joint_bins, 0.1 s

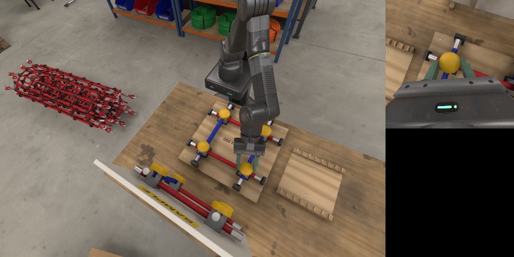R joints -41 41 83 -20 24 31, 611 351 76, 50 24 -83, 43 -90 0, 52. Torso joints 373. Base. Camera 887 381 817, -37 -37 -85, -54 83 -12

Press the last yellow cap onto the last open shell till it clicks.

128 129 128 128 127 128 83 128 128 128 128
